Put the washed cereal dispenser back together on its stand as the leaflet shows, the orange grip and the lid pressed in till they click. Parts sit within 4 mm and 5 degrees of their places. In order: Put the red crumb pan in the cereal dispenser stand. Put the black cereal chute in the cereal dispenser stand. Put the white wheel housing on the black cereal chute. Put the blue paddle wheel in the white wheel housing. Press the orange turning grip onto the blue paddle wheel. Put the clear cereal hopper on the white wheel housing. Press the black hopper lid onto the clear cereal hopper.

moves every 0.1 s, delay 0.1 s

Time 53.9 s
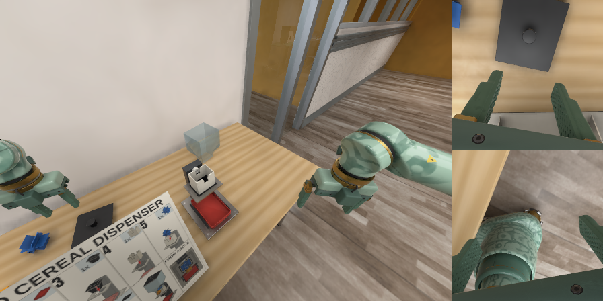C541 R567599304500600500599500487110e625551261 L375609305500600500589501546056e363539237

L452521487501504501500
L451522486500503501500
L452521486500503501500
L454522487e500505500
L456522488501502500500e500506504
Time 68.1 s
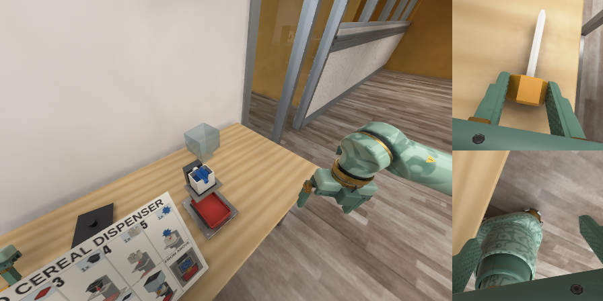C541 R567599304500600500599500487110e625551261 L347648261532585458421500438041e364547251

hold
hold
L500494500
L502486500500502499500
L508475500499507499500
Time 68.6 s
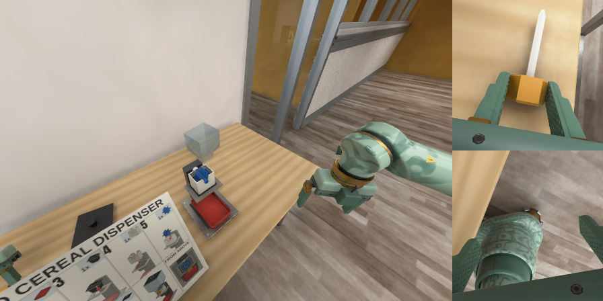C541 R567599304500600500599500487110e625551261 L347647261532585458421500438041e364546250

L514468501499512499500
L519467503500516500500
L523471504499518500500
L525476505499519500500
L527479505499518499500
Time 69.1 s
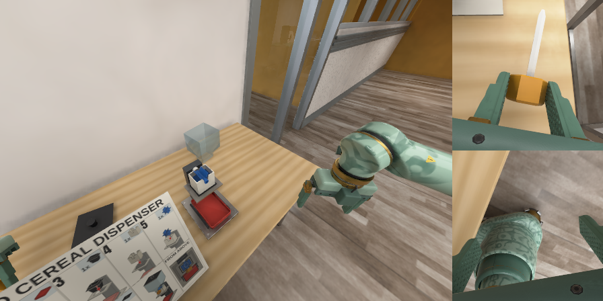C541 R567599304500600500599500487110e625551262 L355632263521585452409499459041e363541235

L528481506499518499500
L530482507499519499500
L532483507499518499500
L532484508499517499500
L526487507499512499500
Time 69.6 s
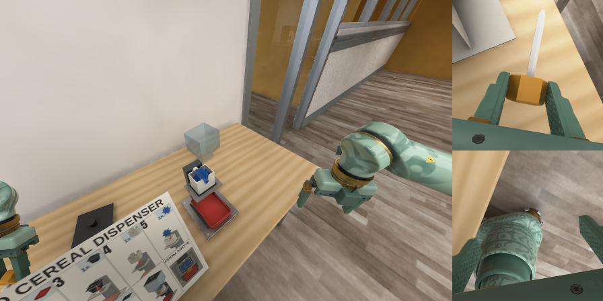C541 R567599304500600500599500487110e625551261 L370621267503585448400499493041e363539233

L518491505500508499500
L509495502
hold
hold
hold
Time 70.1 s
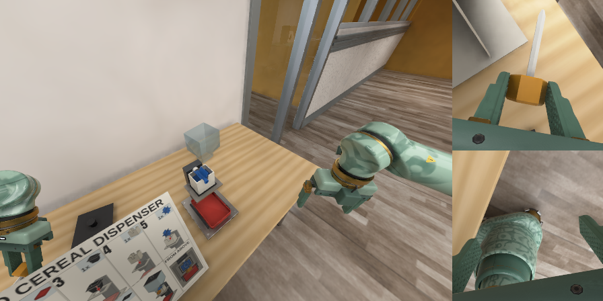C541 R567599304500600500599500487110e625551261 L378617269497585448400500506041e363539235

hold
hold
B503497490
B508493472
L502499501499500501500 B512490456
B514488449
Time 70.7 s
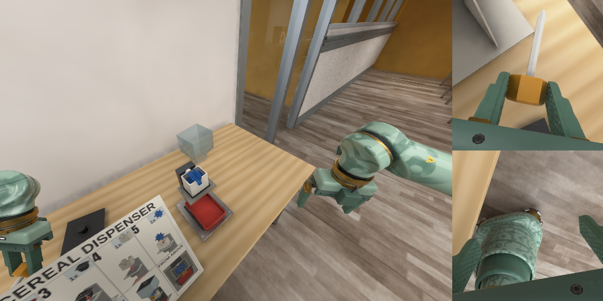C540 R567599304500600500599500486110e624551263 L378617269497585448400500506041e362539232

B513489453
B510492464
B505496481
hold
hold
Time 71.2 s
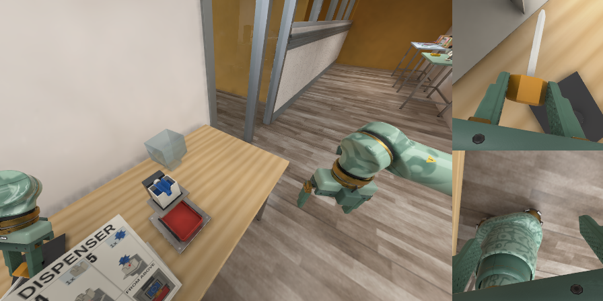C541 R567599304500600500599500487110e625551261 L378617269496585447400499506041e362539236

hold
L501499500
hold
hold
L506495503
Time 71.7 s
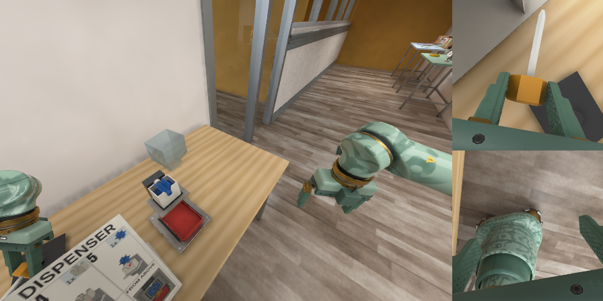C541 R567599304500600500599500487110e625551261 L378617269496585447400500506041e363539236

L513488509500501500500
L524480518500505500500
L533475526500510500500
L538477534499517500500
L539482540499522500500
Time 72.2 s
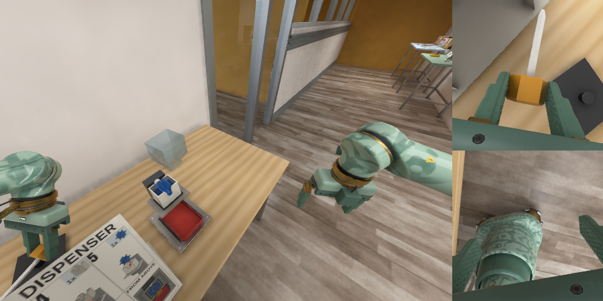C541 R567599304500600500599500487110e625551262 L390608278491585448401499517041e363539243

L540486544499526500500
L542488545500528500500e524509563
L545487541501530499500e531498562
L548484536501531499500e534485557
L550480525500532500500e540474553
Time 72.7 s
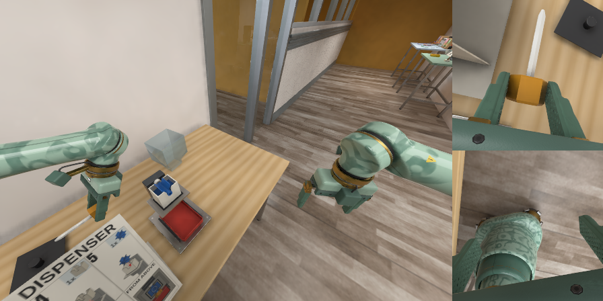C541 R567599304500600500599500487110e625551261 L412601301467585459422500563041e373544275

L552476515500533500500e543465546
L553473504500532500500e544460537
L553471495500532499500e547455529
L553472488500533499500e550459524
L553476485500532499500e552468519
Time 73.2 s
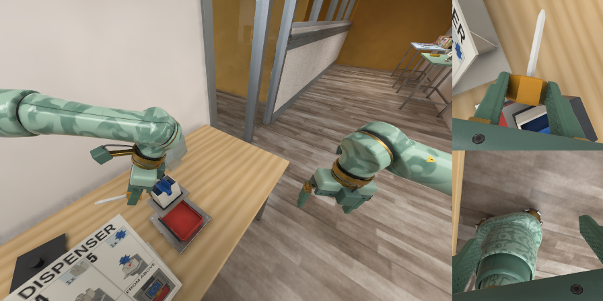C541 R567599304500600500599500487110e625551261 L440587305448585486473499596041e397524299

L555482482499531499500e559472516
L556489480499530499500
L554502481499528499500
L549517485499526499500
L540535492499525499500
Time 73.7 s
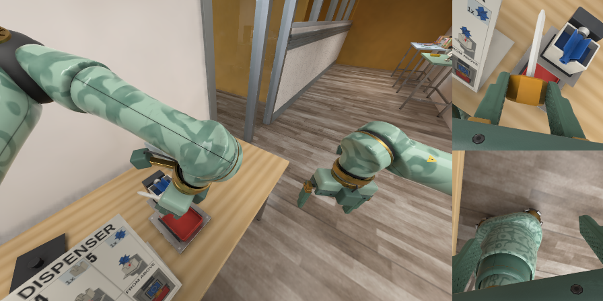C541 R567598304500600500599500487110e625551261 L469582296448584516529500596041e429512308

L532547499499524499500
L518547506500519498500
L503538512500514498500
L492524513
L488511511500502499500
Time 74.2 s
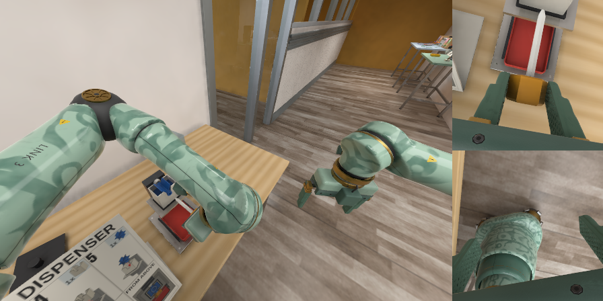C541 R567598304500600500599500487110e625551261 L479603299457585532561501580041e443533313

L492503506
hold
hold
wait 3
L501500500
hold
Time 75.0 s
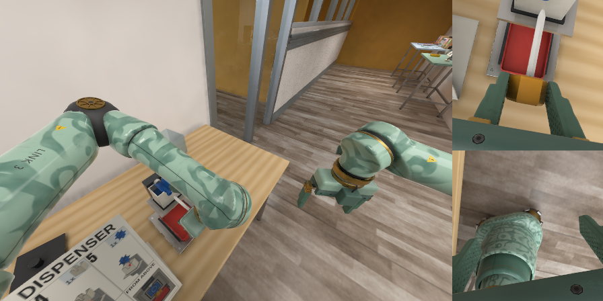C541 R567598304500600500599500487110e625551261 L476605301458585532561500579041e437537314

hold
hold
L496499502
L492499505500500499500
L490499506
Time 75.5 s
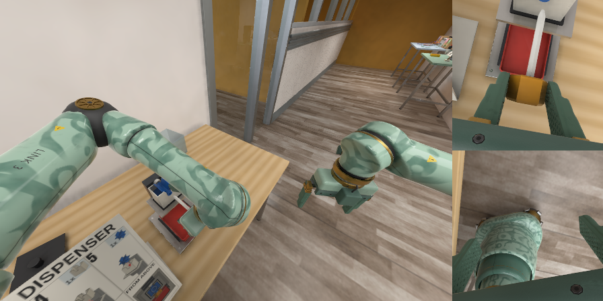C541 R567598304500600500599500487110e625551261 L475605302458585532561500579041e437537314

L489499507e483506498
L490499507
L490500507
L489500508
L486499510
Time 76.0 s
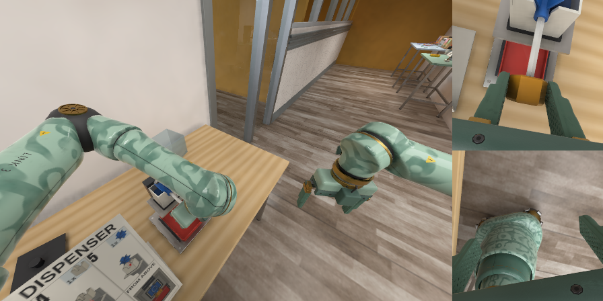C541 R567599304500600500599500487110e625551261 L470605306459585532561500579041e428540313

L484499512
L482500513
L483500513
L485500511
L488499509
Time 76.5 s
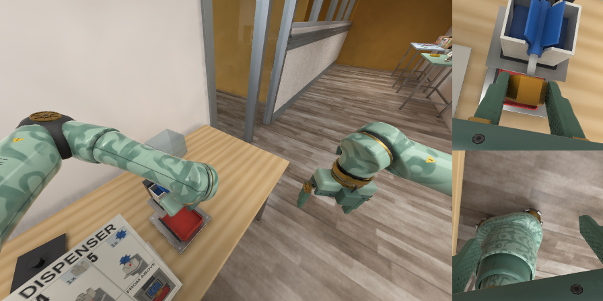C541 R567599304500600500599500487110e625551261 L462605313459585532561499579041e416542310

L491499506
L492500505
L493500505
L492500505
L491500507
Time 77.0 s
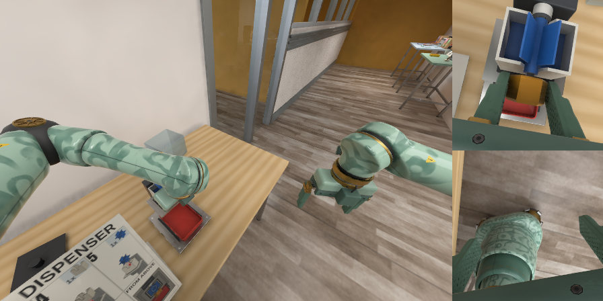C540 R567599304500600500599500487110e625551262 L458605316460586532561499579041e409544308

L491500506501500501500
L492500506
L495500504
L497500502
L499500500
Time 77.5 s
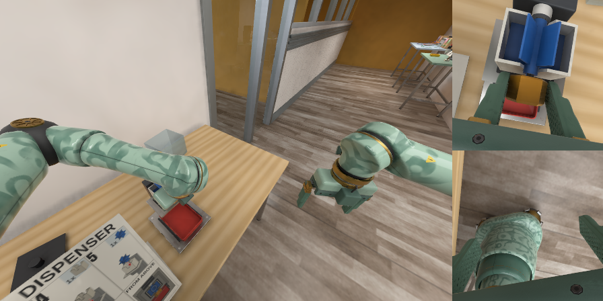C540 R567599304500600500599500487110e625551262 L458605316460586532561499579041e409544307

L501500498
hold
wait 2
L500499499500500500500
hold
hold
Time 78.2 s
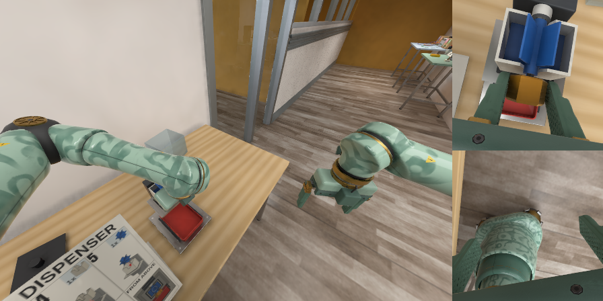C541 R567599304500600500599500487110e625551261 L458605315459586532561499579041e410544307

hold
L500499499
hold
hold
hold
L500499499500500500514
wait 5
L501498499
L505492496
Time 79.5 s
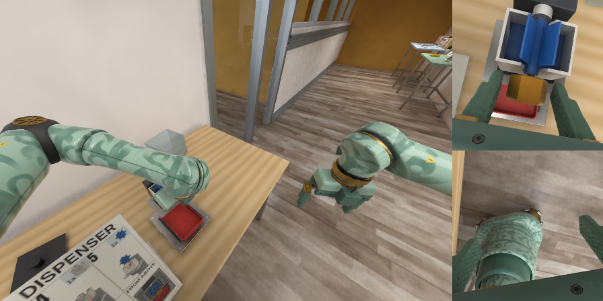C541 R567599304500600500599500487110e625551261 L458605315460586532561499579055e410543308

L509484493501499500500
L510477493500496500500
L507472496499490499486
L499468504498479497500
L492467512498471495500
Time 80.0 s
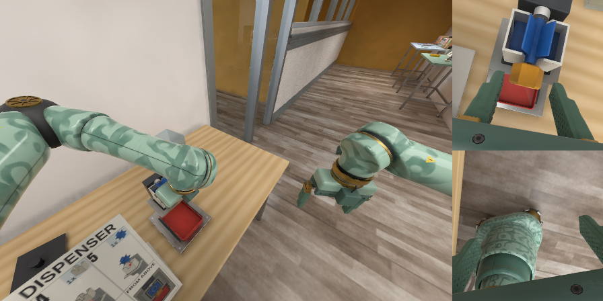C541 R567599304500600500599500487110e625551261 L462596313458586529556499583040e415533309

L487470517498467494500
L485474519498465494500
L485481521499465495500
L484485522501465495500
L483490523502465494500
